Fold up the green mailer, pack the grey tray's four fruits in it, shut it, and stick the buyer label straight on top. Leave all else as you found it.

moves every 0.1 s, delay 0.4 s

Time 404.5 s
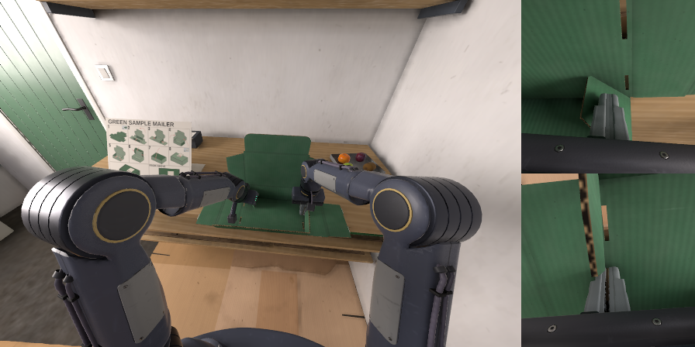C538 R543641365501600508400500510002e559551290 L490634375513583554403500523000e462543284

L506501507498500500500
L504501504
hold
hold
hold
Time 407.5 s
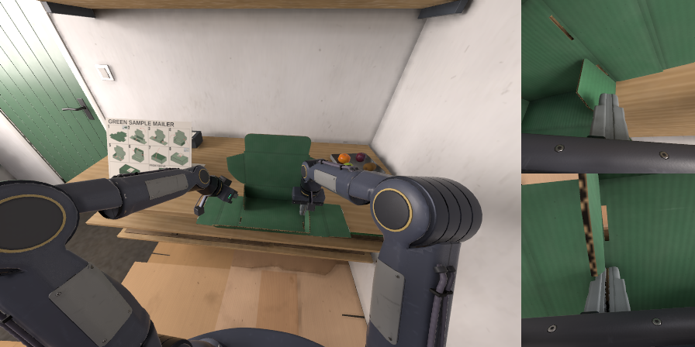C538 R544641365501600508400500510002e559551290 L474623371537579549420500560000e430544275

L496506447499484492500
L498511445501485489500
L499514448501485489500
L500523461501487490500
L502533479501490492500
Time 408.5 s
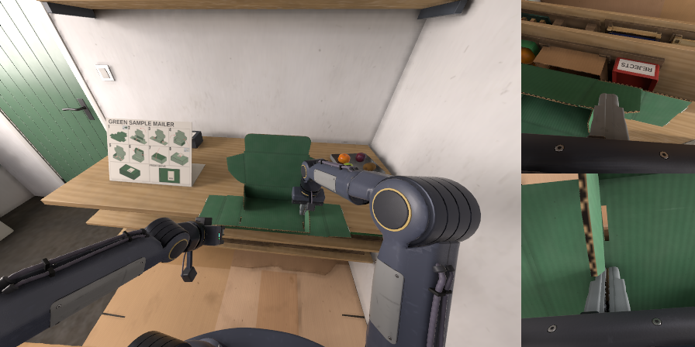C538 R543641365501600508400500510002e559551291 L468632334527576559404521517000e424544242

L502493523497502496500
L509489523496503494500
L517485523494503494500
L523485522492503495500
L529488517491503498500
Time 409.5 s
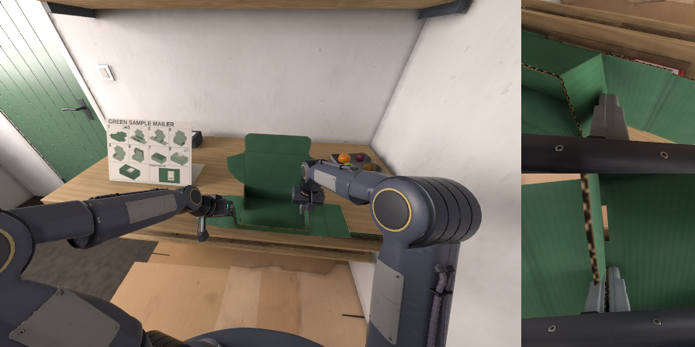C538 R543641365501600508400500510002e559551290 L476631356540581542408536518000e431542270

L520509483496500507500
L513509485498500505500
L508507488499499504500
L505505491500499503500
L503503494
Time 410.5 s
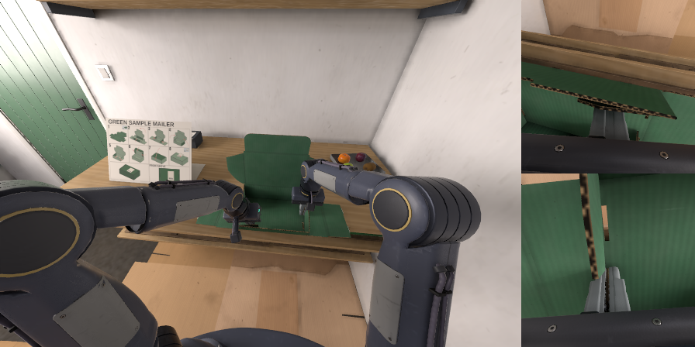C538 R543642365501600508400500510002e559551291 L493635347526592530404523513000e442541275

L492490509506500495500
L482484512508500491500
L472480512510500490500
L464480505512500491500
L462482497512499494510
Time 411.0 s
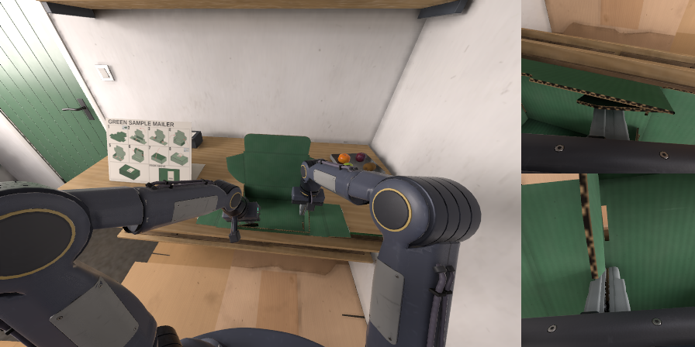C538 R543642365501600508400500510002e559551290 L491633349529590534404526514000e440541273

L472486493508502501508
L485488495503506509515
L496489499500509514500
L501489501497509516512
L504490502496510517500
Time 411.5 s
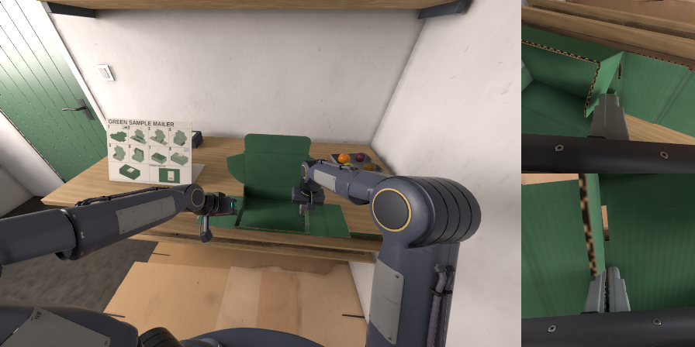C538 R543642365501600508400500510002e559551291 L475624351540578548408534520006e427542259

L504489502496510518508
L504489502496510518500
L504489502496510517508
L504490501496511517500
L504491500497511516510
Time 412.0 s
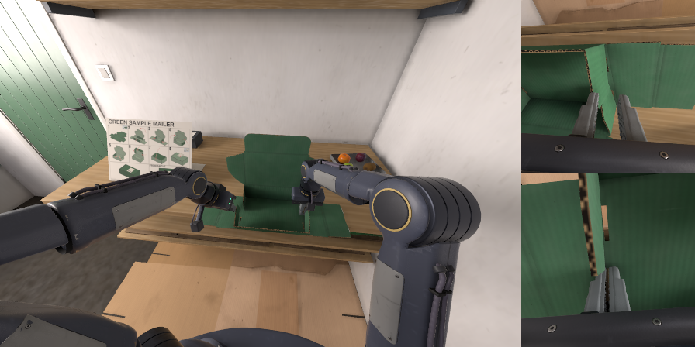C538 R543642365501600508400500510002e559551290 L474618351524589540407509536030e429542261

L504494498497513514500
L504497497498515511509
L504499496499518508500
L504500496499519506510
L504501496499519506500
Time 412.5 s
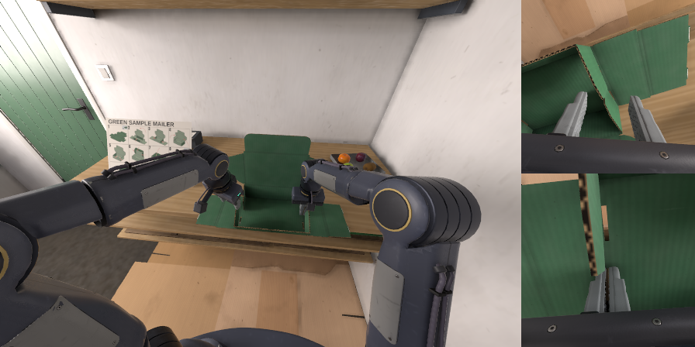C538 R543642365501600508400500510002e559551290 L475612351505595531416487553048e434541268

L504501496499519506509
L504501495499519506500
L504502495498519505510
L504502495498519505500
L504502495499519506510
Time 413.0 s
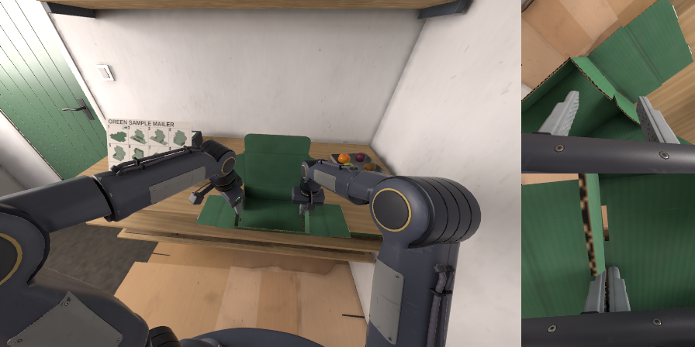C538 R543642365501600508400500510002e559551290 L477612350503596528441479578076e435541270

L504502495500519506500
L503503495499520506509
L503504496499519506500
L503505496499519506505
L503510496499515504500
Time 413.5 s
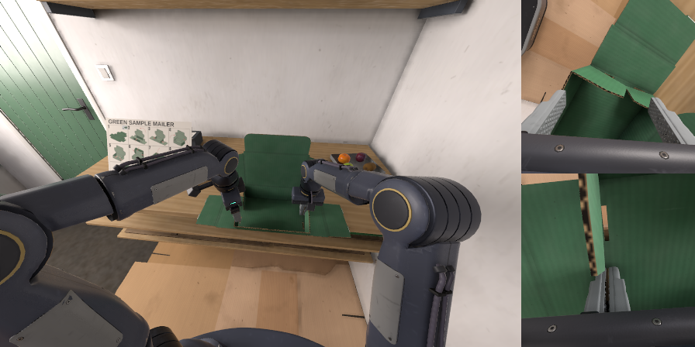C538 R543642365501600508400500510002e559551291 L478613347502597525473477593096e435541270

L504517497499511503500
L504525503
L503529510500502501500
L502521519
L503512524
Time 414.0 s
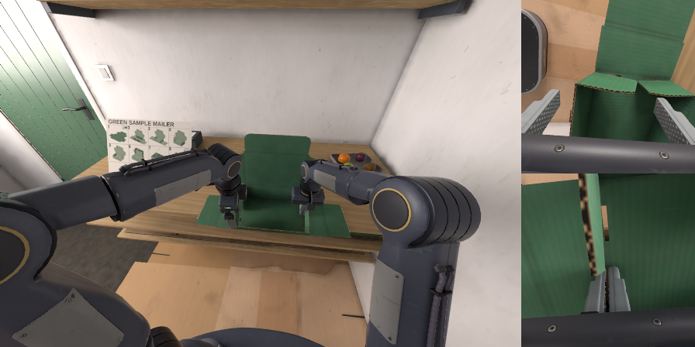C538 R543642365501600508400500510002e559551291 L479616346501597523502477597110e436541272

L504506525
L504508522
L502512514
L501515506
L501514500
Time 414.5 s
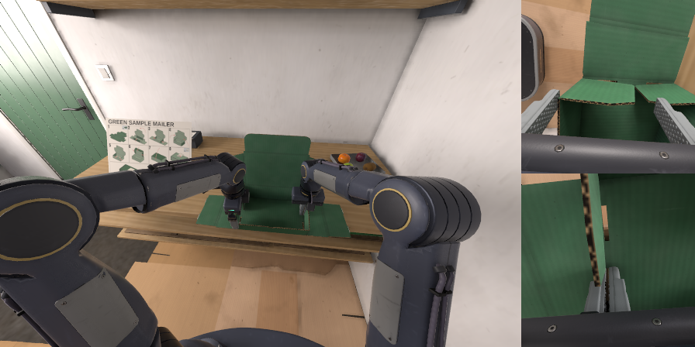C538 R543642365501600508400500510002e559551290 L480625355501598522505478597110e441543281

L501513499500500500494
hold
L501512498
L501511497
hold
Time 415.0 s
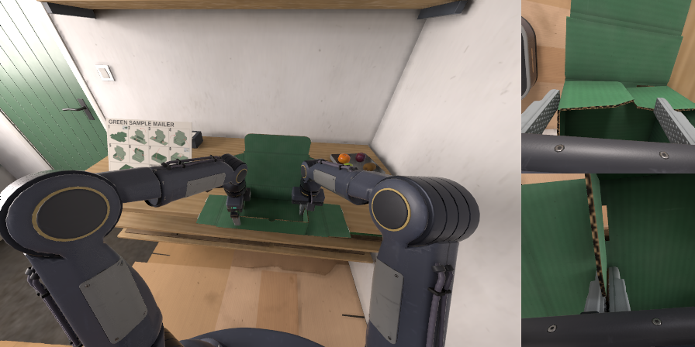C538 R543642365501600508400500510002e559551291 L481629359502597525504475597110e442544285

hold
R501501500500500500500 L501511497496500501507
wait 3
R501501500500500500513
hold
hold
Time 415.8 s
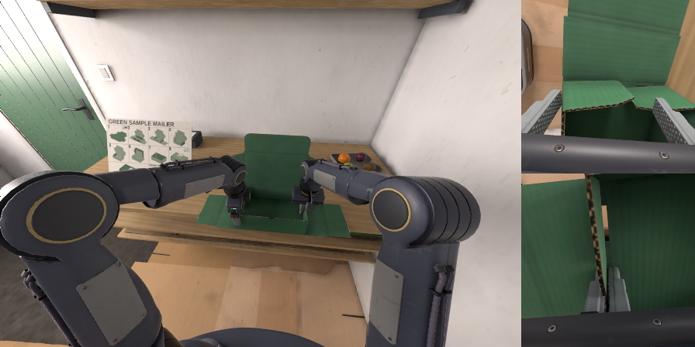C538 R543641365501600508401500510002e559551291 L481629359502597526504474596107e442544284

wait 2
R501502499
R500501500500500500510
R499497505501500500500
R496493509504500500517
R490490511509500499500
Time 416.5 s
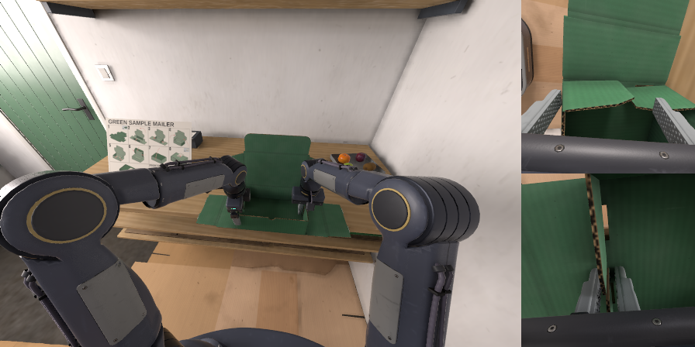C538 R543642365501600508401500510015e559551291 L481629359502597526504474596107e442544284

R486488510514500499500
R484488507517500498500
R485489505518500498500
R479490507517499499500
R473490509515499500500
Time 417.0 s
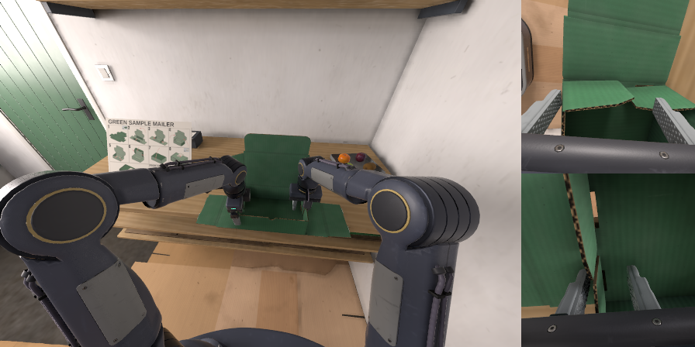C538 R539638369502598519401500510042e557549288 L481629359502597526504474596107e442544284

R474493510511499500500
R478496511507499501500
R482499511505498501500
R484499511504498501500
R487499509 L504510496496501500500
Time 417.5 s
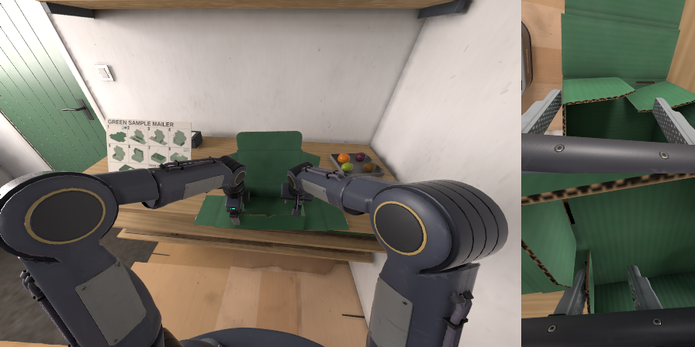C538 R532632374506589544401501511045e551546281 L479629359501596526504474596107e441544284

R492499504502499502500
R500498493
R509496483500499501500
R523493477498500500500
R531489477497500501500
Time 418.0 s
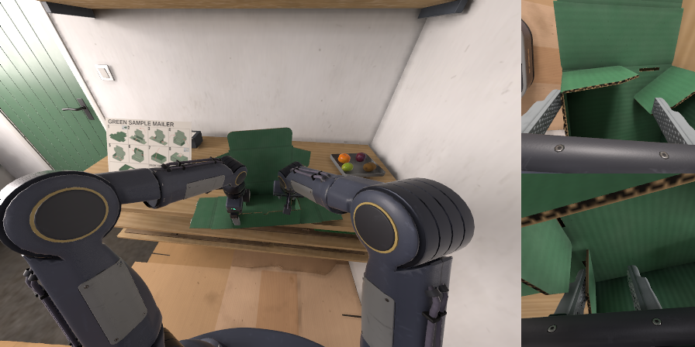C538 R527632379506587549401501511043e547547283 L480630359501597525503475597105e442544284

R535486484497500502500
R534485488496499504496
R528488488494498508500
R522490485491497513492
R519492484490496516500
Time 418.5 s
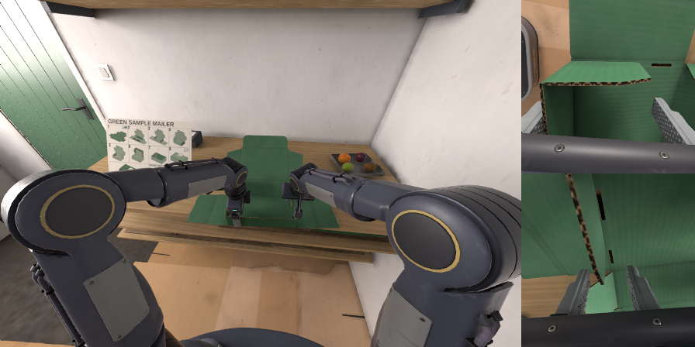C538 R538627370504588547400499510042e557543274 L481632358501597522504478597104e443544285

R518492483489496517497
R518493482489496517500
R519495481491496517494
R524501478495497516500
R530507474498497516493
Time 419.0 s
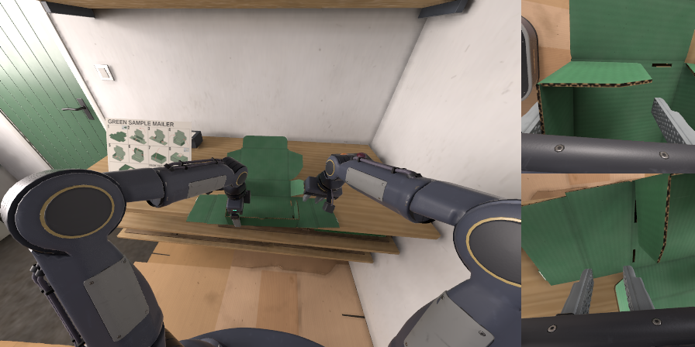C538 R549621363482593533402479506031e572543269 L481632358501597522504478597104e443544285

R534516471501498515500
R537522470503499515493
R539524468505499515500
R539524468505499515496
R539524468505499515500
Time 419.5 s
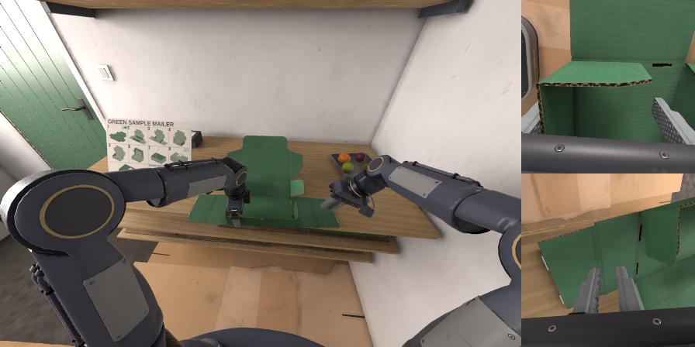C538 R562622351455586524412453504018e582544264 L480632358501597522504478597104e442544285

R537526470505499514495
R533530474507500513500
R524534481510502510500
R510537493514504506500
R498537505516506502500
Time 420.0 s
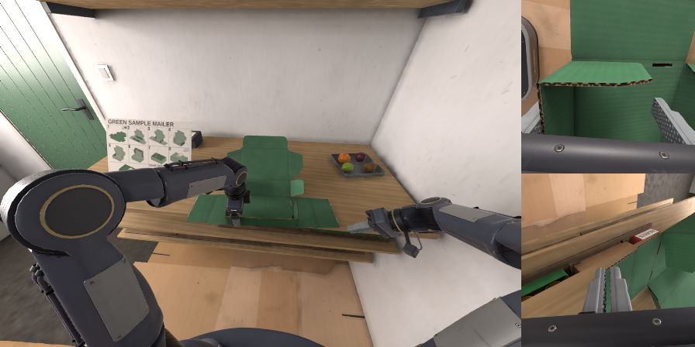C538 R581634336434569531428431498000e591548264 L480632358501597522504478597104e442544285

R489528516514507497500
R485516523511507493500
R483508526510507492500e490493501
R485505523508506493500
R492503513
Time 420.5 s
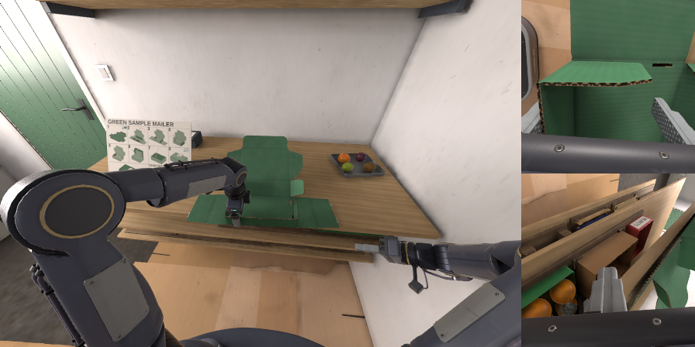C538 R584651334431553550433427486000e600556271 L480632358501597522504478597104e442544285

hold
hold
hold
R501501500
L501500499500500500495
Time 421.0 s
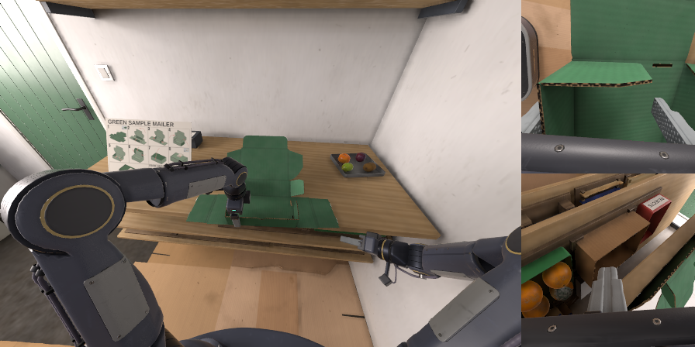C538 R578653343441553560426435484000e599556273 L480632358501597522504478597104e442544285

L501501500
R501501499 L500501501500500500490
L500502502
L501502502
hold
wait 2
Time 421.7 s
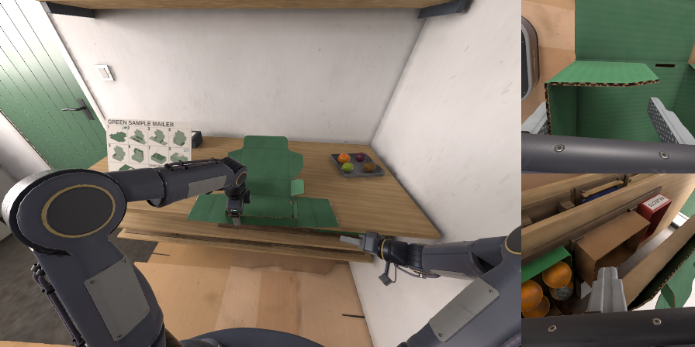C538 R578653344440553560426435484000e599556273 L480632359501597522504478597094e442544286

hold
hold
hold
L502500499
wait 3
R502494498497498501500
R503487495493495502500
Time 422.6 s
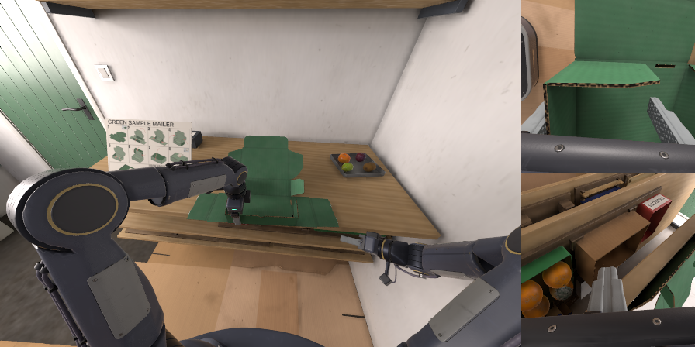C538 R578653344440553560426435484000e599556273 L480632359501597522504478597094e443545286

R505479492489492503500
R506476490486491504500
R505474491484490504500
R501475493484489503510
R496476497491487499508
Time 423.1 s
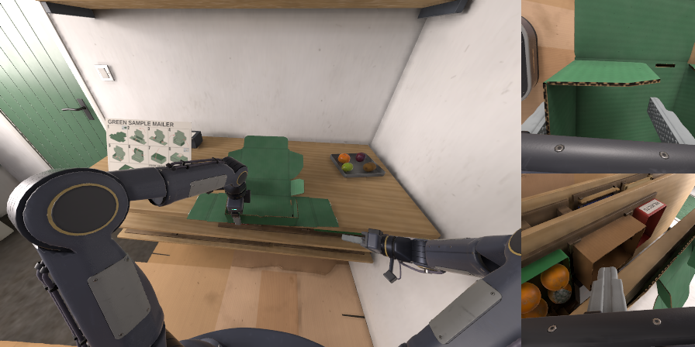C538 R579648342436557551428432486000e596553271 L481632359501597522504478597094e443545286

R492479502499485495512
R487481506504484492500
R483483510506484490509
R481484511507484490500
R481484511507484490506
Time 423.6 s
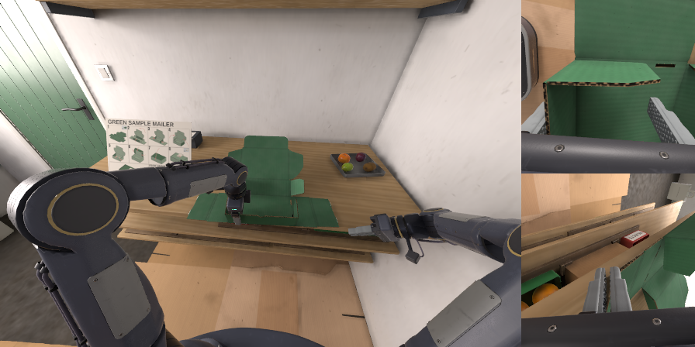C538 R579635340428564526431429485010e592551271 L481632359501597522504478597094e443545286

R481485511507484490500
R481485511507484490507
R482485511507484490500
R482484511507484490506
R481484512507483490500
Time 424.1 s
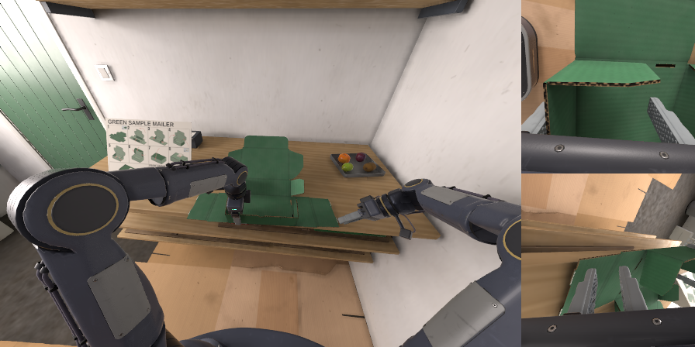C538 R569626346435575514428445457025e588549271 L481632359501597522504478597094e443545286

R482485512506484490507
R482485512506484490500
R481486511506484490506
R480489510506484490500
R478492510506484490507
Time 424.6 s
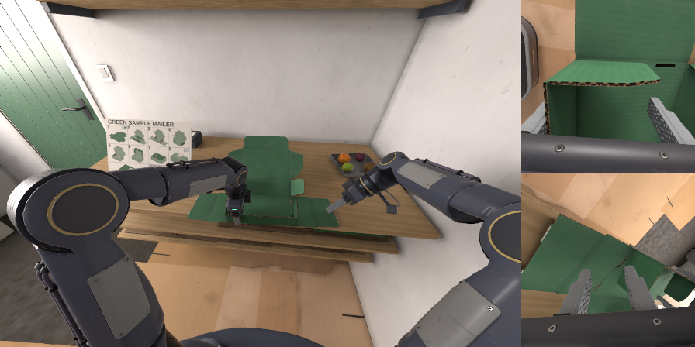C538 R559617352447584506436464432045e583548273 L481632359501597522504478597094e443545286

R475495510505484489500
R473498510504485488506
R471502509503485487500
R470504508503486487507
R469505508503485487500
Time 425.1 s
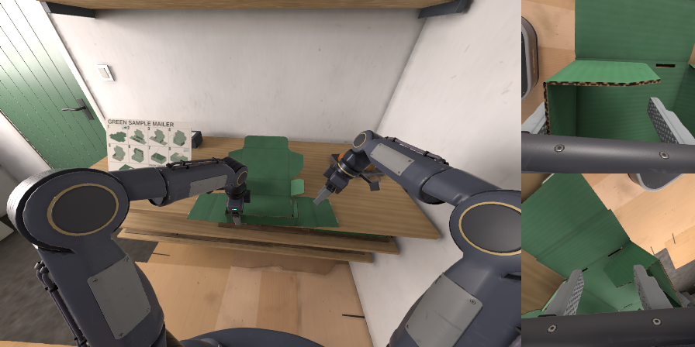C538 R548612358462593502454483413058e577548279 L481632359501597522504478597094e443545286

R470505508502485488506
R471506508502485488500
R472508509503485488503e462509518
R477519507503488490500
R481532505502491492500
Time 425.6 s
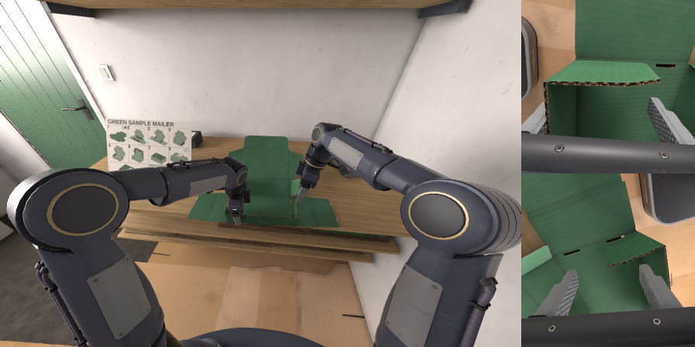C538 R532613363484599499476495403077e565550288 L481632359501597522504478597094e443545286

R491545503
R498552501 L501499499500500500503
R502546499 L501489498
R502537498 L501475496500500500506
R501526499 L500460496
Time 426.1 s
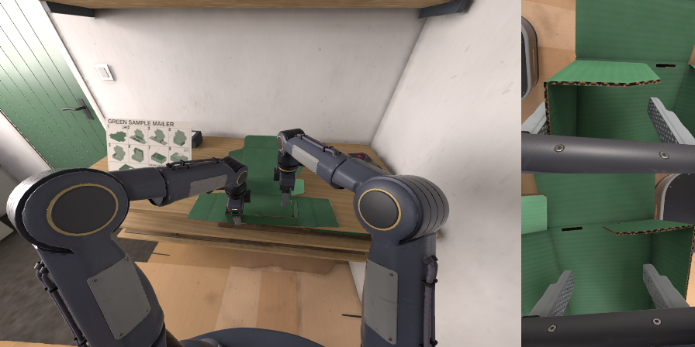C538 R521625367501600500494500400080e554554295 L481632359501597522504478597094e443545286

R501521499 L500454498500499500496
R501516499 L499465502500493499500
R501514499 L498481506499487498491
R501515499 L497493510498483498500
L497496512498481498495
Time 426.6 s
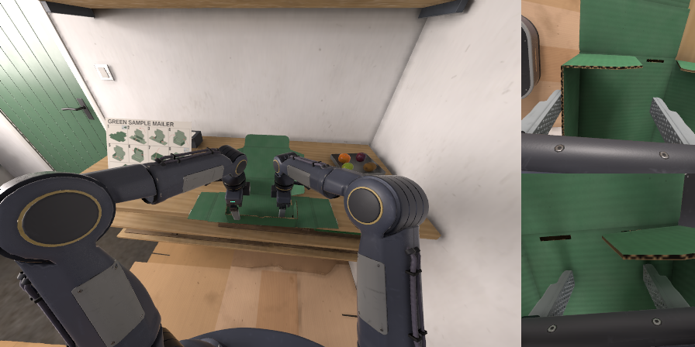C538 R521642367500600500494500400080e553557299 L480618358501597522504478597100e441543281

L497498513498481498500
L497499514498481497495
L497500514499481497500
L497500515499481497495
L497499514499481498500
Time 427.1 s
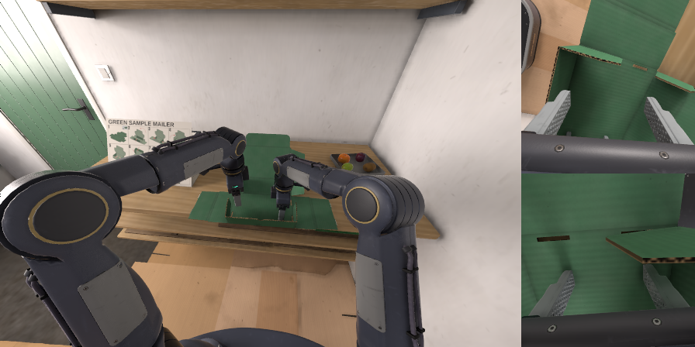C538 R521642367500600500494500400080e553558300 L479612364499598520475481595086e444544285

L496499515498481498495
L497499515498481497500
L496500515499481497496
L496500514499481497500
L497500514499481498495
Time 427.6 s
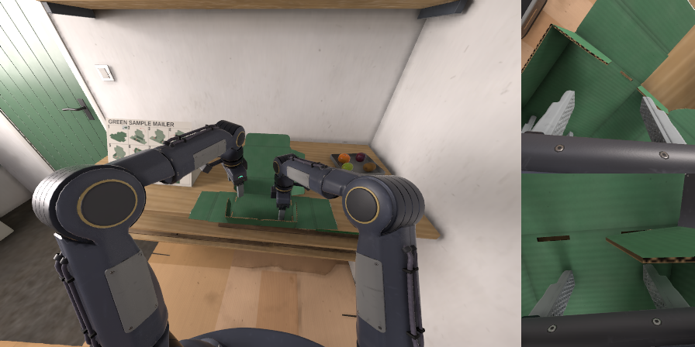C538 R521642367500600500494500400080e553558300 L476611371497599516444485582071e448546291

L497499514498481497500
L497499514498482497495
L496500515499481497500
L497500515499481498495
L497500514498481498500
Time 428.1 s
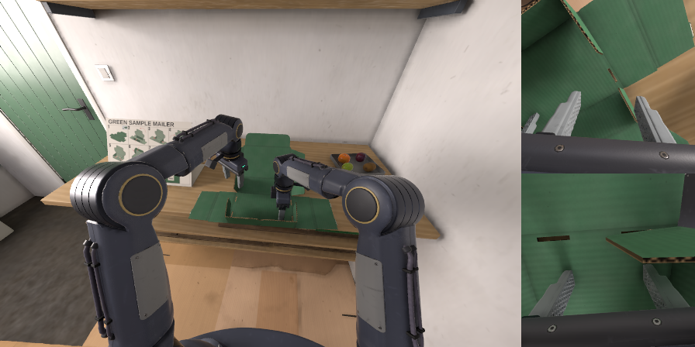C538 R521642367500600500494500400080e553558300 L474611379498599513420490559062e452549298

L497499514498482497495
L498499514499481497500
L497500514499482498500
L498500511499485498500
L498500508499489498500
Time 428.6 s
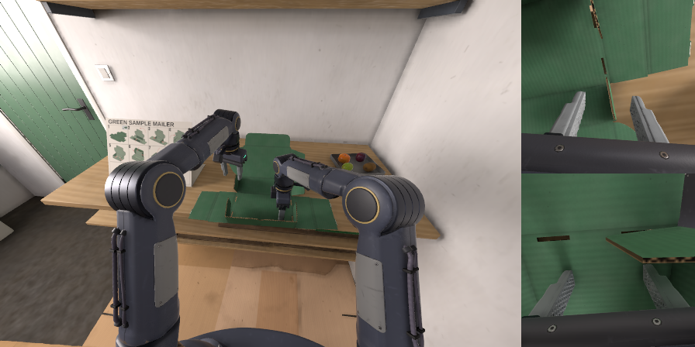C538 R521642367500600500494500400080e553558300 L472610386499600509404496529047e455555305

L500500504500494499500
L501501501500498500497
hold
hold
hold
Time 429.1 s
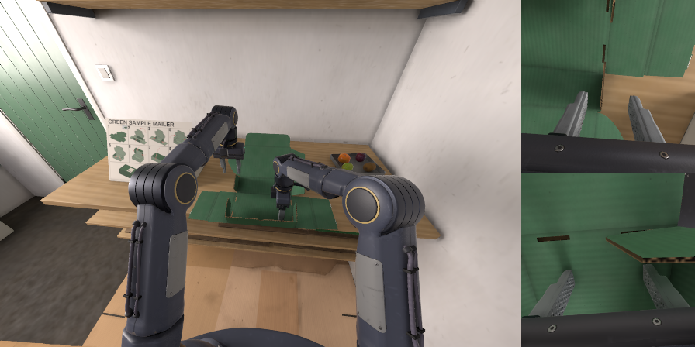C538 R521642367500600500494500400080e553558300 L471610391500600507400500506047e457559311

hold
hold
hold
L502506503500500500497
L503511507500501500490
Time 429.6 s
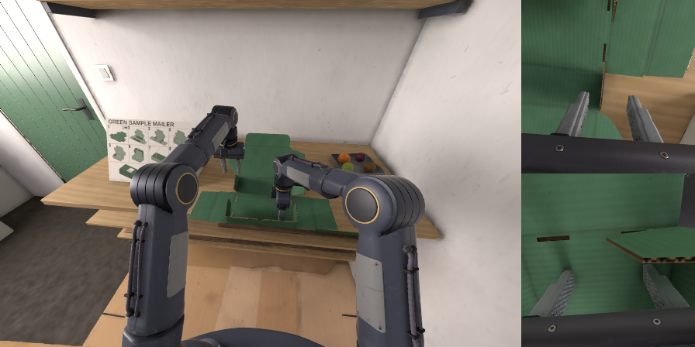C538 R521642367500600500494500400080e553558300 L471610391500600507400500506044e458559311

L505518511
L506521513500501500493
L506521512
L505519510501501500490
L503516506
L501512502500501500496
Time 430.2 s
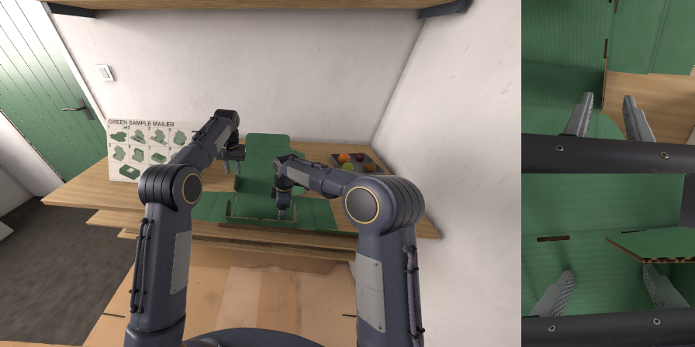C538 R521642367500600500494500400080e553558300 L472616396500600507400500507027e459563315

L501509499500500500500
L501507499
hold
hold
hold
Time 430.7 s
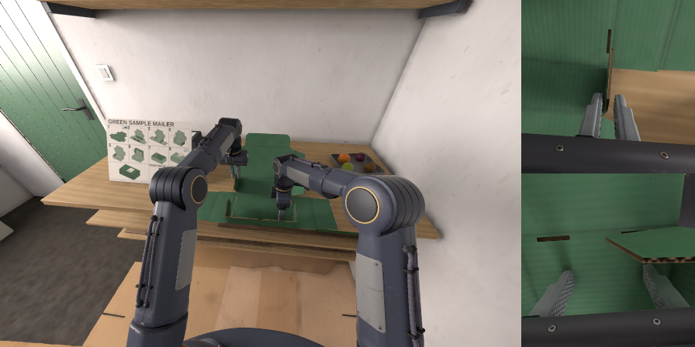C538 R521642367500600500494500400080e553558300 L473623398501600507400500508013e460566317

L501501500500500500487
hold
hold
hold
hold
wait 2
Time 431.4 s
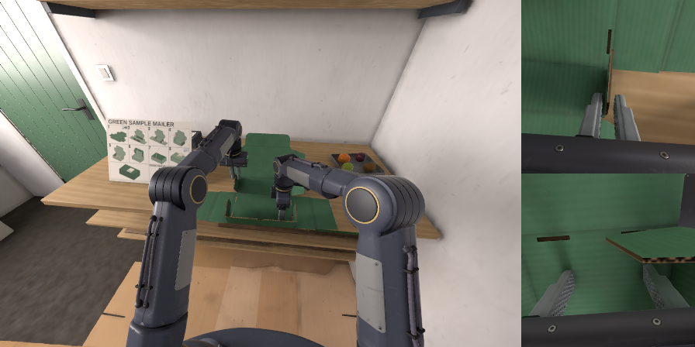C538 R521642367500600500494500400080e553558300 L473624399501600507400500508003e460566317

hold
L500500494500500501505
L500500488
L499501479500500500500
L499503474499500500500
L499506472499500500505
L499509472498500501505
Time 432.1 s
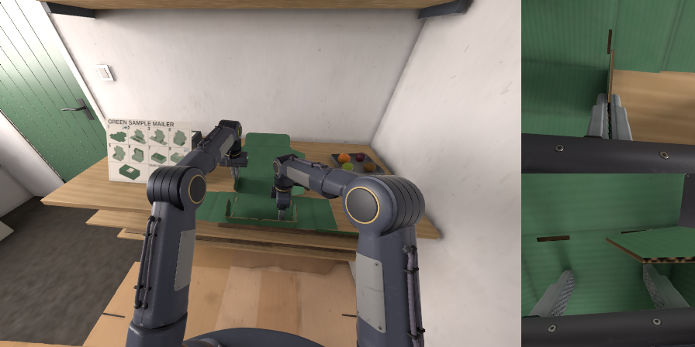C538 R521642367500600500494500400080e553558300 L473623397501600509400500508002e459563315

L499513473499500500500
L499516475
L499519477
L500521481498500500500
L500522488
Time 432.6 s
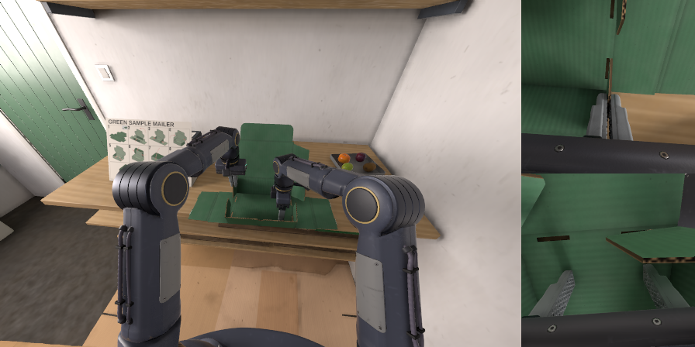C538 R521642367500600500495500400080e553558300 L472626385501599512400501508003e454554304

L500523493497500500500
L500527495
L501530497496500501500
L501536497495500501500
L501535500496500500500
